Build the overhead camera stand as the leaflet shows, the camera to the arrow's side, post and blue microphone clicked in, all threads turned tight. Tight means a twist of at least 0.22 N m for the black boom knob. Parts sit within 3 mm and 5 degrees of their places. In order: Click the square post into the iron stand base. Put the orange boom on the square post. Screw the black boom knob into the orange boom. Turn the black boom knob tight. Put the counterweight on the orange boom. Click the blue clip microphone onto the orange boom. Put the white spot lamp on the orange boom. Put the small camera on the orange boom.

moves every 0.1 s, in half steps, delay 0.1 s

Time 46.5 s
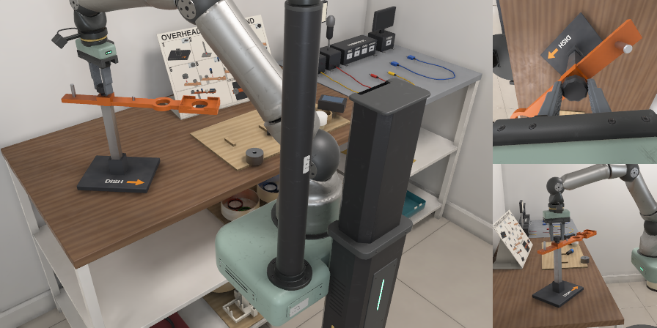C533 R404632538500600500433500574036e477560486

R500500500498616499500
R500500500498616499500
R500500500500610500500
R500500500500568500500
R500498500498524499500
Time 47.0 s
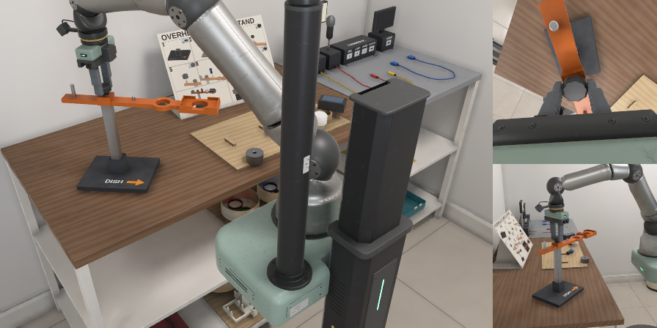C533 R404632538500600500531500595036e474562481

hold
hold
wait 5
R501498498500450500510
R501498498500400500500
R502498501498384499500
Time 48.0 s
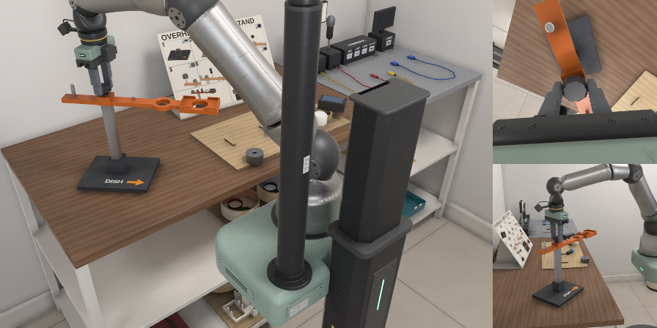C533 R404632538500600500521500598047e474562481

R499500502498384499500
R500500500500382500500
R500500500499382502500
R500500500498382499500
R500500500500384500500
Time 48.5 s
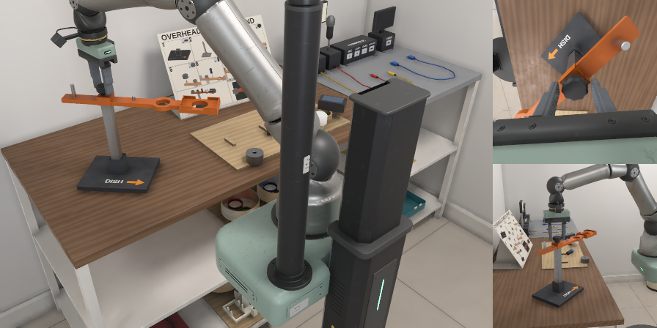C533 R404632538500600500421500562046e478560487

R500500500500384500500
R502500501500382500500
R500500500500382500500
R501500498500384500500
R500500500500384500500
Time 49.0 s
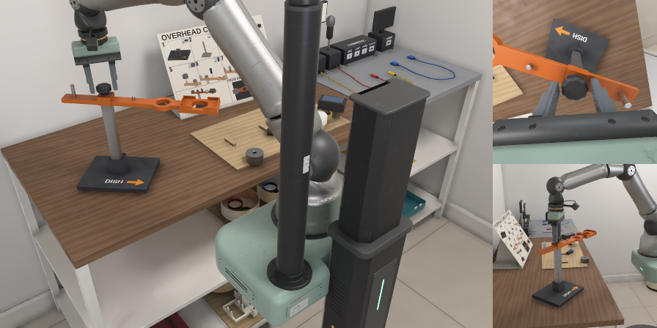C533 R404632538500600500410500456046e481560492

R500500500500382500500
R500500500500382500500
R500500500501384498500
R500500500501384498500
R500500500500382500500
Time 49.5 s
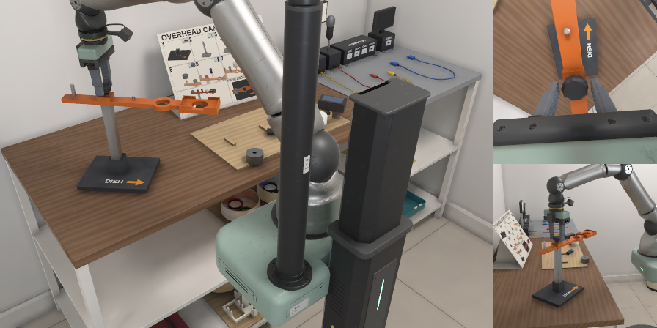C533 R404632538500600500499500400046e484560497

R500500500500382500500
R500502500500384500500
R500500500500384500500
R500500500500382500500
R500500500500382500500
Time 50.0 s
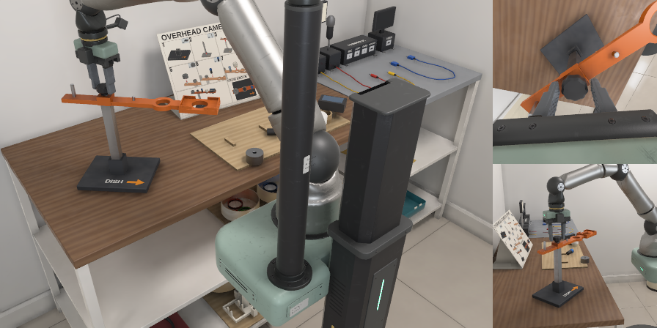C533 R404632538500600500589500455046e487561503

R500500500500384500500
R500500500500384500500
R500500500500390500500
R500500500500432500500
R500500500500478500500
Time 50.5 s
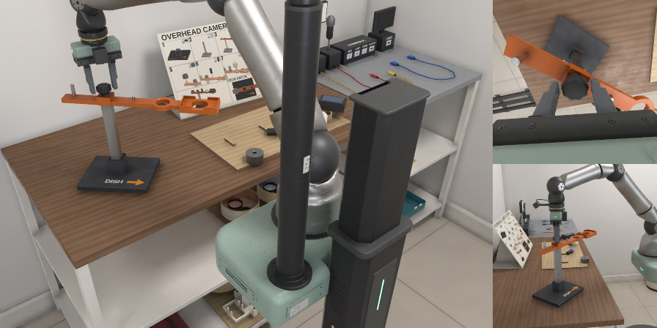C533 R404632538500600500577500564046e489563509

hold
R500500500500500500500
hold
R500500500500508500460
R500500500500550500460
R500500500500594500460
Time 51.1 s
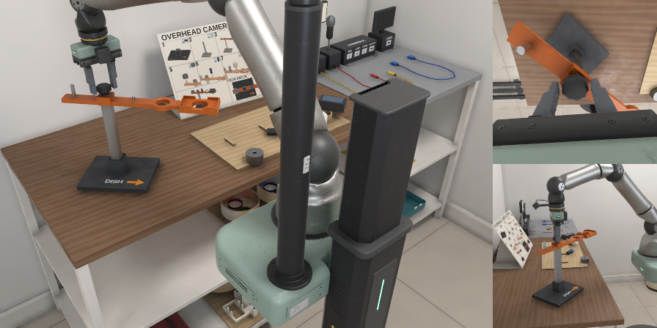C533 R404632538500600500576500565045e489563509

R500500500500614500490
R500500500500618500490
R500500500500618500490
R500500500500616500500
R500500500500616500500
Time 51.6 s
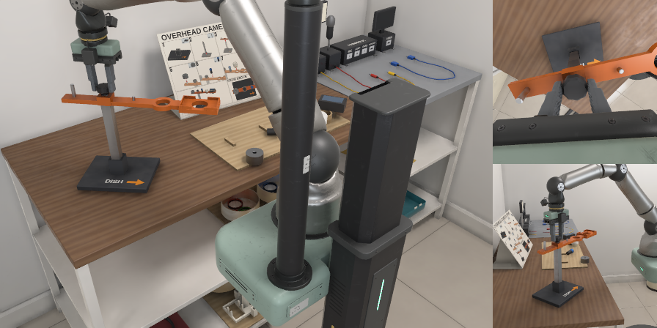C533 R404632538500600500595500470037e487561504

R500500500500618500500
R500502500500618500500
R500502500500616500500
R500502500500616500500
R500502500500618500500
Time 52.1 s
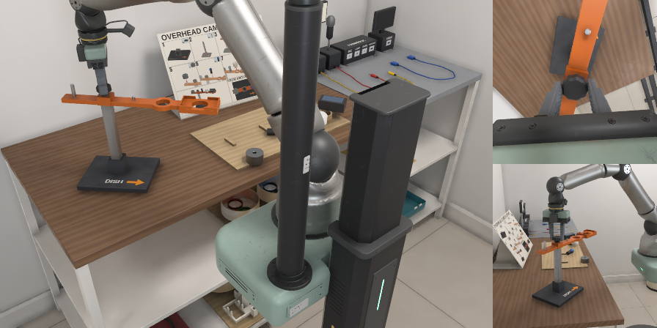C533 R404632538500600500515500401037e484560498

R500502500500618500500
R500502500500616500500
R500502500500616500500
R500502500500618500500
R500502500500618500500
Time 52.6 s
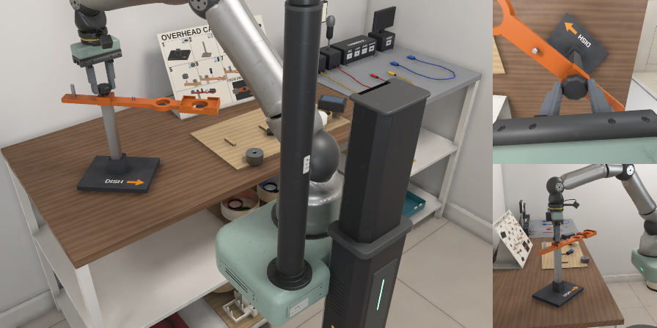C533 R404632538500600500412500452037e481560492

R500502500500618500500
R500502500500616500500
R500502500500616500500
R500502500500618500500
R498502499500618500500
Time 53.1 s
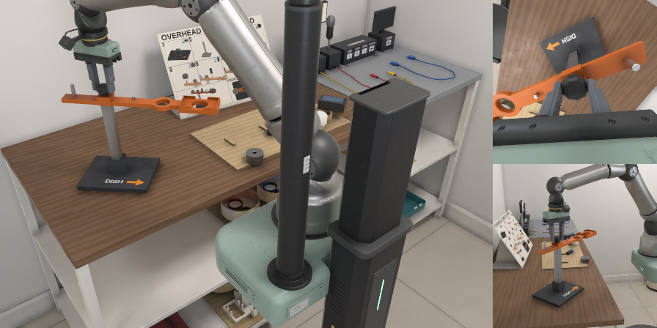C533 R404632538500600500418500558037e477560487

R498502499500616500500
R498502499500616500500
R500502500500618500500
R500502500500610500500
R498502499500568500500
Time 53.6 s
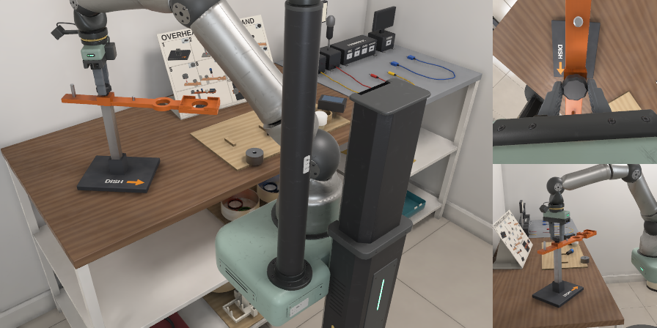C533 R404632538500600500505500600037e475561482

hold
R499502502500504500500
hold
hold
R500502500500450500510
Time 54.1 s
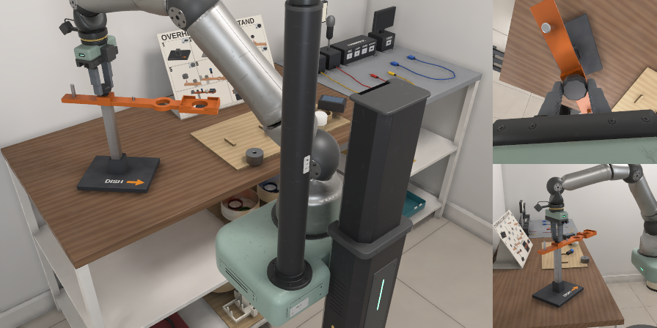C533 R404632538500600500535500594037e473562481

R500502500500400500500
R499500502500384500500
R500498500500384500500
R500500500498382499500
R500500500498382499500
